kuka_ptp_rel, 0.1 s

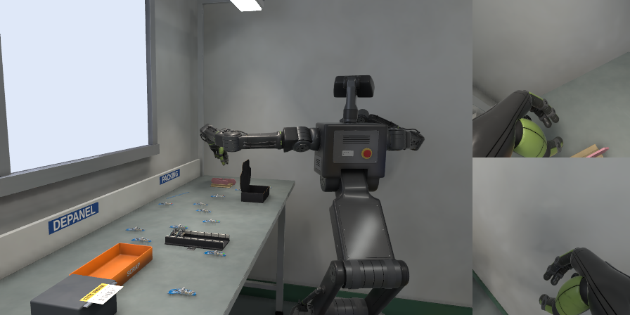R joints 81 46 -58 125 62 -103 68, 446 -162 193, 0 0 -100, 100 -1 0, 22, tips 15 28 124, 24 65 126, 6 65 126, -10 40 66, -21 39 60. L joints 46 85 -38 65 118 -76 -37, 423 569 120, -8 -25 -96, -95 30 0, 22, tips 15 -28 124, 24 -65 126, 6 -65 125, -10 -40 66, -21 -39 60. Torso joints 382. Base. Camera -1659 595 444, 99 -4 -14, -4 -100 1

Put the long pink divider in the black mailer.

R: GRIP(21.5)
L: PTP_REL {A1 0.40, A2 -1.57, A3 0.20, A4 -4.75, A5 -0.69, A6 -1.50, A7 -3.51}
L: GRIP(21.5)
